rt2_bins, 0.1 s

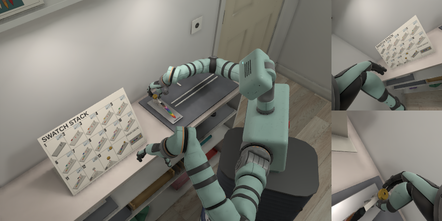R 601 -177 73, -1 0 -100, 98 -18 -1, 31, tips 13 18 104, 20 61 105, 6 61 105. L 420 357 329, 0 0 -100, -100 0 0, 81, tips 13 10 103, 18 -89 104, 3 -90 105. Base. Camera 235 859 1184, 19 -64 -75, -96 -29 0

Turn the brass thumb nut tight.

0 128 128 128 128 128 165 157 128 128 128 128 128 128 128 128 128 128 128 128 128 128 128 0 128 128 128 128 128 128 128 128 128 128 128 128
